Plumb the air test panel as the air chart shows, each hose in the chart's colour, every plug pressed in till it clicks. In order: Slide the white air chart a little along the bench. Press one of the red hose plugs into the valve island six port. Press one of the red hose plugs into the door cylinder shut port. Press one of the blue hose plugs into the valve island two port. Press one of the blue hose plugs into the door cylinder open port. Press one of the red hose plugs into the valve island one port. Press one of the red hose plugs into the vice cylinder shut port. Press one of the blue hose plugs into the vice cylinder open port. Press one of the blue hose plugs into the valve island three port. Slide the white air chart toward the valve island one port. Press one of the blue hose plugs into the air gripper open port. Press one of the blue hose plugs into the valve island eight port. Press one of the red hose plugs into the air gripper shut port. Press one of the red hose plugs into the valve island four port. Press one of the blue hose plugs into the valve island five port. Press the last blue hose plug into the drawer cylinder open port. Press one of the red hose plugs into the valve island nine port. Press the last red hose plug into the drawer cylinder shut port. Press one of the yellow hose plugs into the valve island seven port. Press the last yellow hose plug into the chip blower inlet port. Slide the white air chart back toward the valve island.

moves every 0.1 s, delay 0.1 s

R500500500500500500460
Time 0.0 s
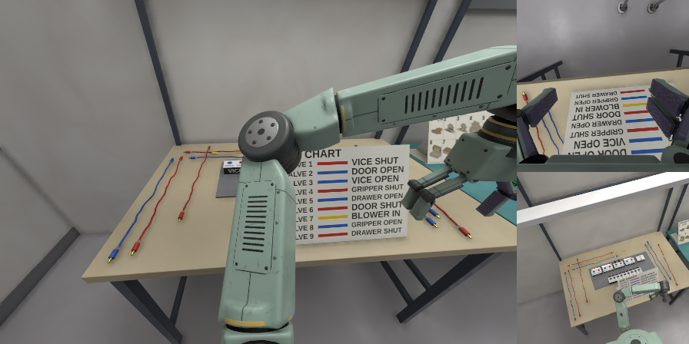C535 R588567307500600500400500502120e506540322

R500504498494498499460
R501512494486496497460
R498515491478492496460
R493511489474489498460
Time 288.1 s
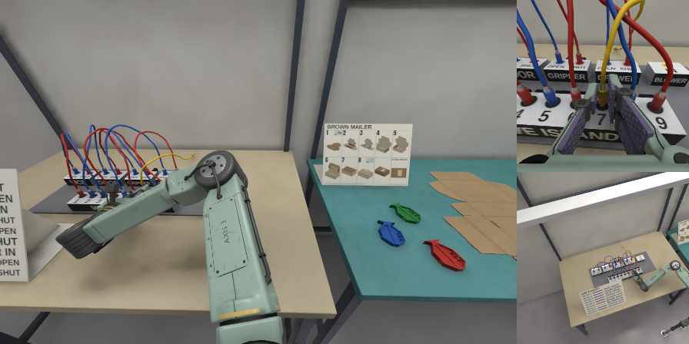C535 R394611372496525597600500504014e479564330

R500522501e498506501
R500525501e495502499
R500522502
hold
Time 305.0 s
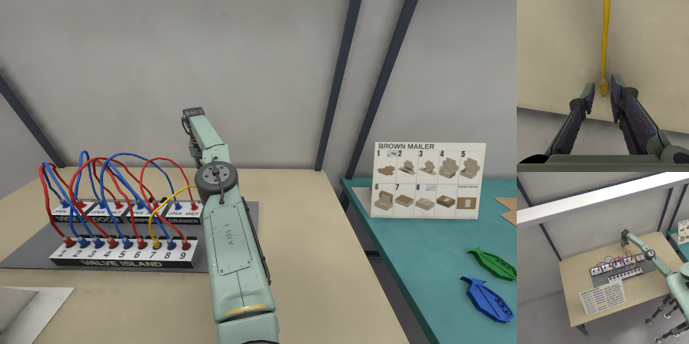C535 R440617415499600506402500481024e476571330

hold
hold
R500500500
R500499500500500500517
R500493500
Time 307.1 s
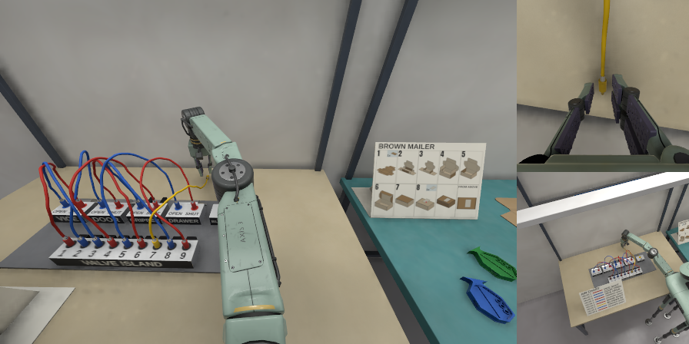C535 R440617416498600506402499480024e477571330

R501500500
hold
hold
hold
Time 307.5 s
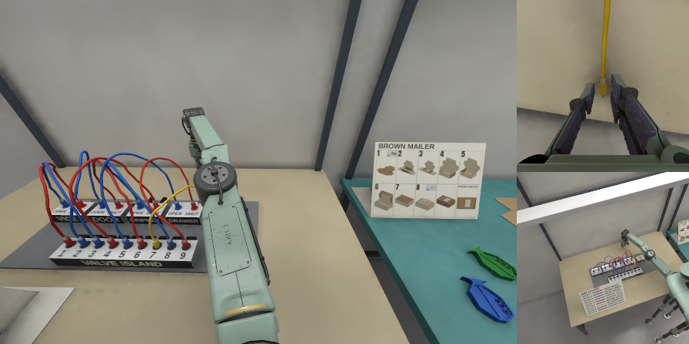C535 R440617415498600506402500480024e476571330

hold
R500499500500500500517
R500493500e477497492
R500487500e483495493
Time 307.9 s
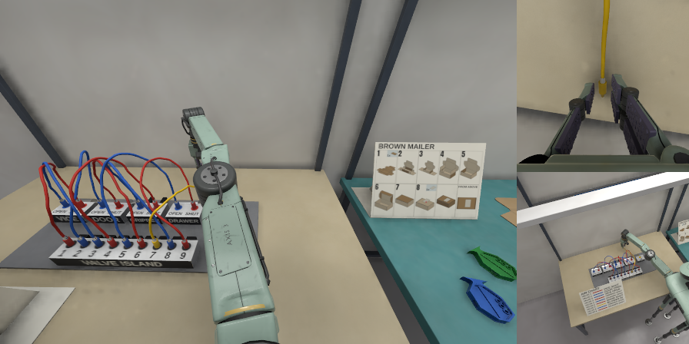C535 R441617416499600505402500480031e473571329

R498489500503501500500e522495506
R501498499504501500500e552500514
R502503497505500501500e552500512
R500502496506500502500
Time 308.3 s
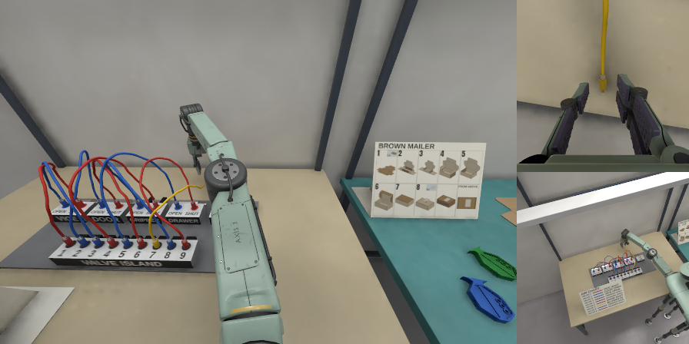C535 R440614415498599511402501481041e487569332

R500503496507500502500
R500503496507500502500
R500502497504500501500
R500500499
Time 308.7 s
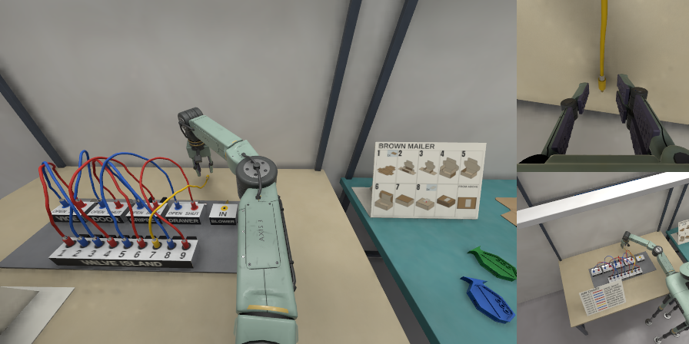C535 R440615414497598520402501481041e500569333

hold
hold
hold
R501500500 B500501500
R503500499 B500502500
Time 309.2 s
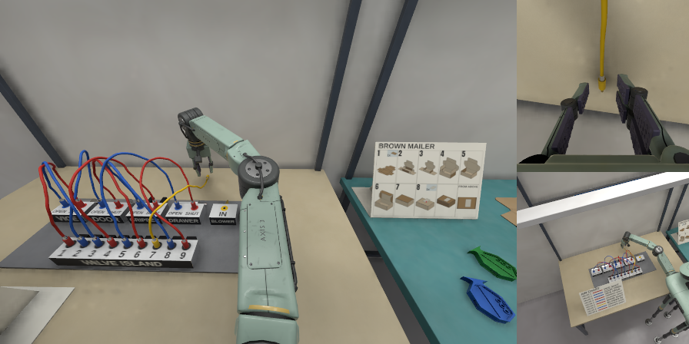C535 R440615414497598520402500481041e500569333

R505500498 B501504500
R506500498 B502506500
R508500499 B502508500
R509501498 B502509500
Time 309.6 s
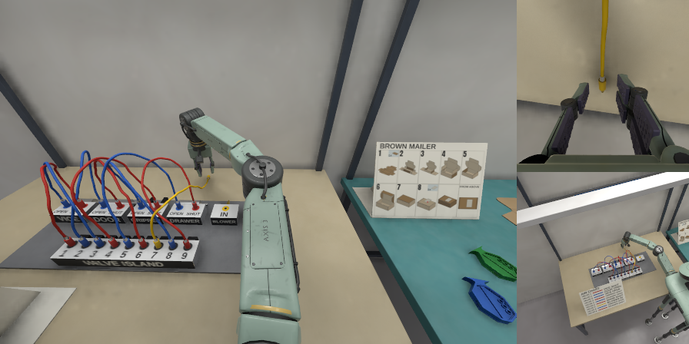C535 R443615413496598520402500481041e503569333

R510500497 B502510500
R511500497 B503511500
R512500496 B503512500
R514500496500500500500 B504514500
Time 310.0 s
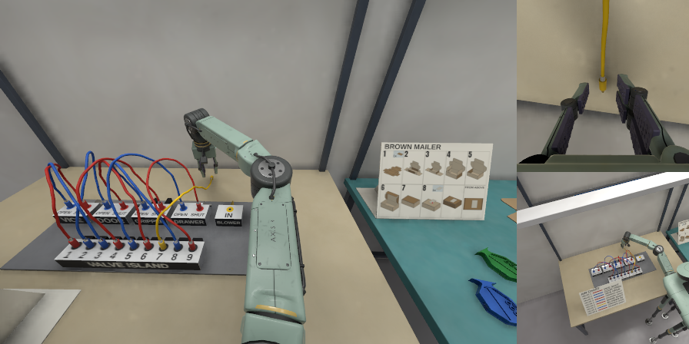C535 R447615412496598520402500481041e509568333

R514500496 B504515500
R515500496 B504515500
R516500495 B504515500
R516500495 B504516500
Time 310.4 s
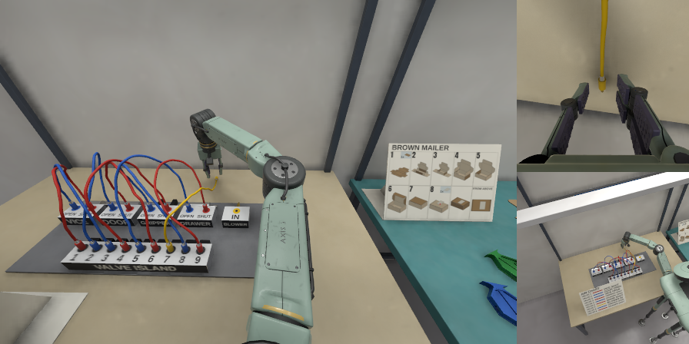C535 R453615410496598521402500481041e516568332

R516500495 B504517500
R516501495 B504517500
R516500495 B504516500
R516500496 B504515500
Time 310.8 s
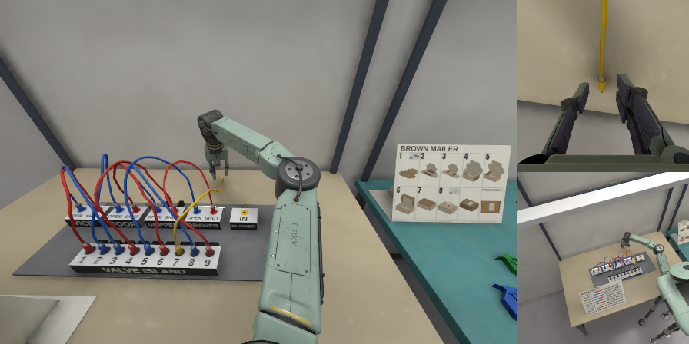C535 R460615408496598521402500481041e524568330

R515500496 B504515500
R514500496 B504515500
R514500496 B504514500
R514500496 B504513500
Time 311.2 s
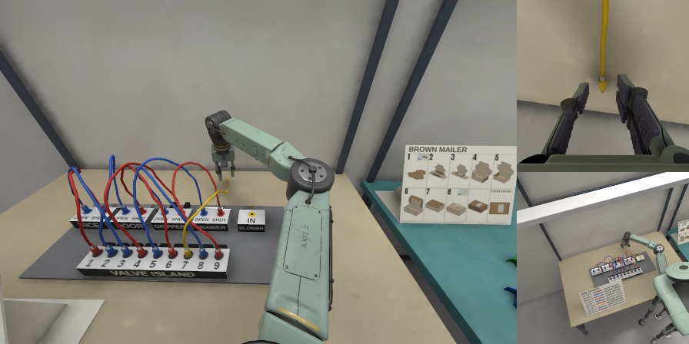C535 R467615406496598521402500481041e530568328

R513500496 B503513500
R510500497 B503511500
R509499497 B503510500
R509500498 B502509500
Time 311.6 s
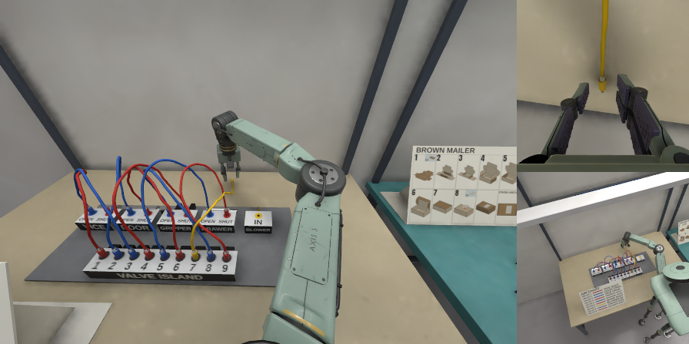C535 R472615405496598521402500481041e535568326

R508501498 B502508500
R505500498 B501506500
R504500499 B501504500
R504500499
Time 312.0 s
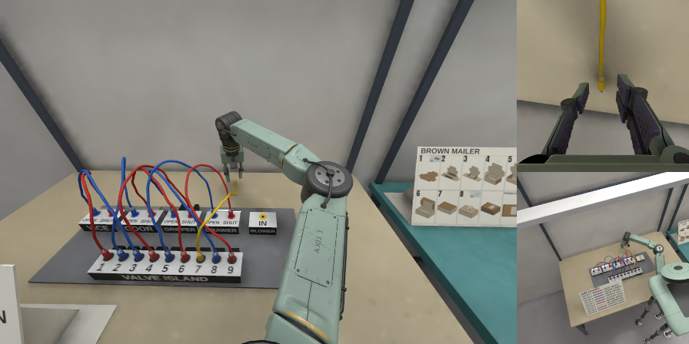C535 R474615404496598520402500481041e537568325

hold
hold
hold
hold
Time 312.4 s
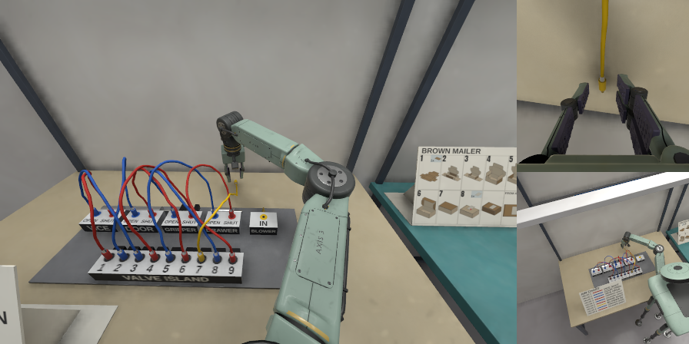C535 R475615404496598520402500481041e537568325

R500503503494500499483
R500506506488500498500
R498509508485500497500
R498510507485500497500
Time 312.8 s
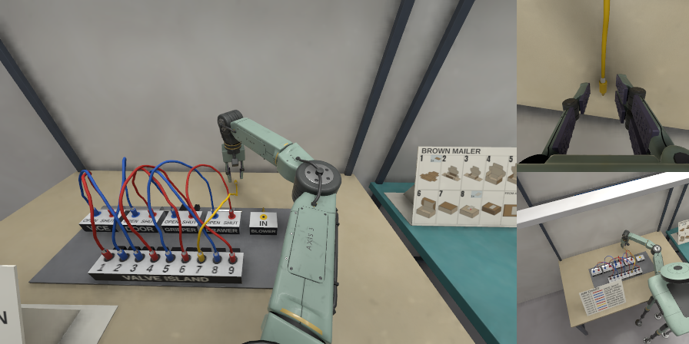C535 R475617406499600506402500481030e527569329

R499512505486500497500
R500514503487499497500
R500514502492499498500
R499513500497500499500
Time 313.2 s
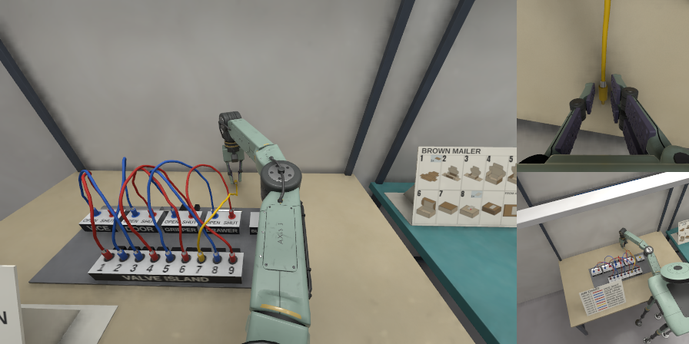C535 R475623407502599487402499480024e510573333

R500509500
R501506500
hold
R500501500
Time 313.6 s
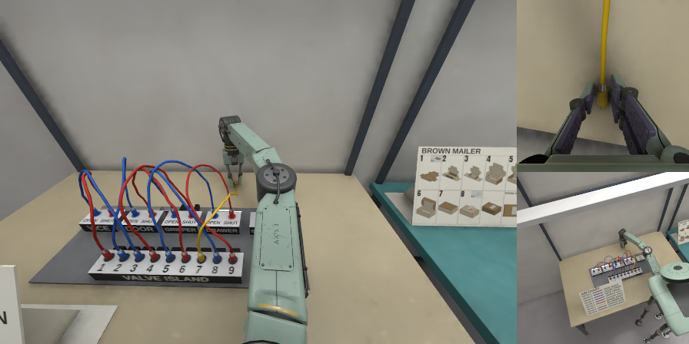C535 R475626407502599487402500480024e511574333

hold
R500500501500500500477
hold
R500500500
hold
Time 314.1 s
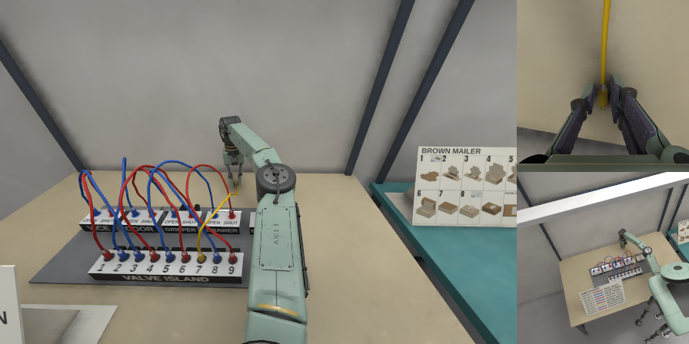C535 R475625407502599487402500480015e510574333

hold
hold
hold
hold
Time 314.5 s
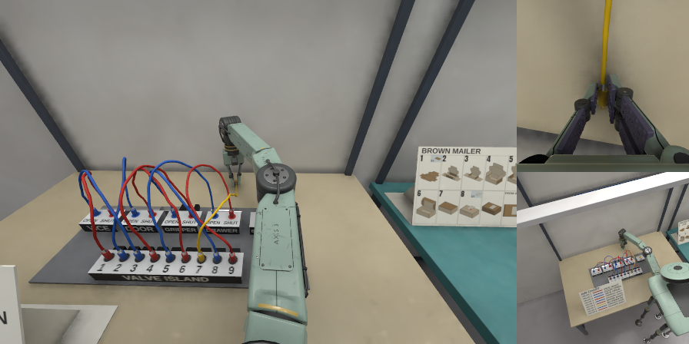C535 R475625407502599487402500480014e510574333

hold
hold
R501488491500501500500
R503475481500504500500
R508467470499508500500
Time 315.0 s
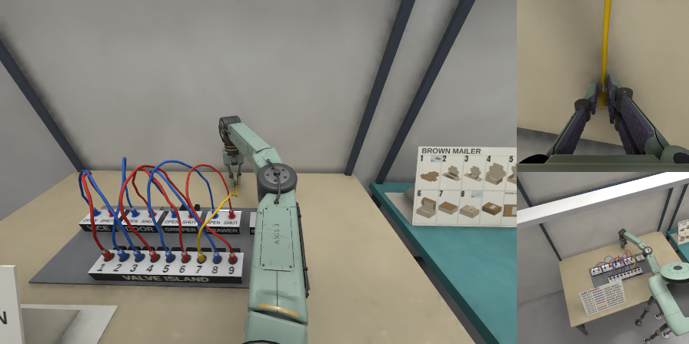C535 R475622405503599487402500482014e516571332

R511468463498513500500
R516470456497518500500e547475480
R519473452495523501500e548475475
R521477454493525502500e543482475
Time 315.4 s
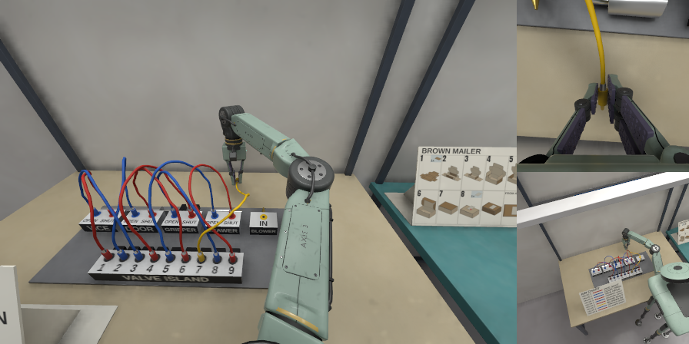C535 R480609388500599486400501503014e536562324

R520480459492526502500
R520481465491527503500
R519481473490526504500
R518480480489525506500
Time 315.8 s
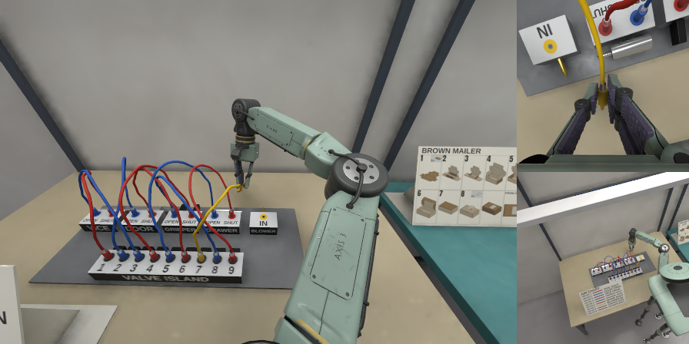C535 R489601372490597478408499540014e551558314

R517480486488525507500
R516478492489525508500
R516475497490524509500
R517469501491523510500
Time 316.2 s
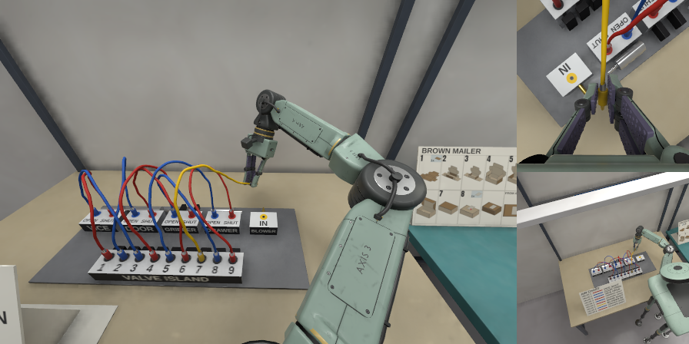C535 R496592367470591470429500571014e558558308

R517464504491523511500e511494487
R516459507492523513500e510493487
R515459511493522515500e509498490
R512467514493518517500e506504497
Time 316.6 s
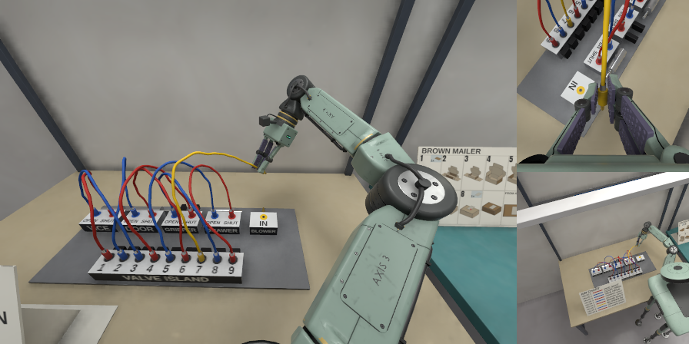C535 R503576369445580474457500590014e563556303

R509477516493513518500e504512501
R505489516494509517500
R503497515496506515500
R501501509498503510500
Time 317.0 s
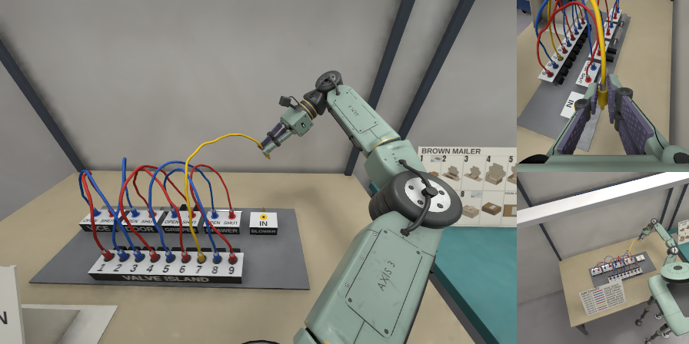C535 R507567376424561479474500597014e564562304

hold
hold
hold
B499500500
